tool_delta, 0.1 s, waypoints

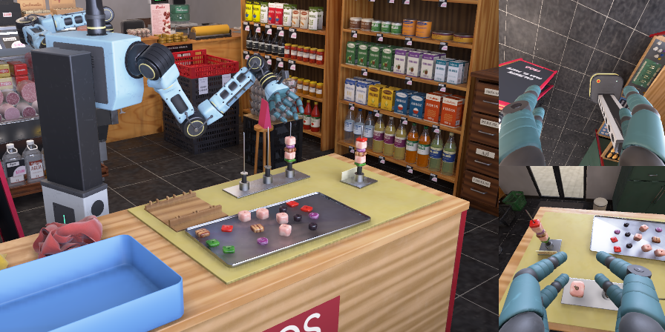R 144 507 1898, 52 65 -55, -72 0 -69, 40, tips 19 -28 131, 19 28 131, -19 27 131, -19 -28 131. L -593 448 2453, 0 100 0, 84 0 -55, 112, tips 19 66 131, 19 -66 131, -19 -66 131, -19 66 131. Base. Camera 751, 0 34 94, 100 0 0

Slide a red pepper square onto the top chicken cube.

R524545513495500504499i500500500m500500500r500500500 L500501500500500500500 B500500500
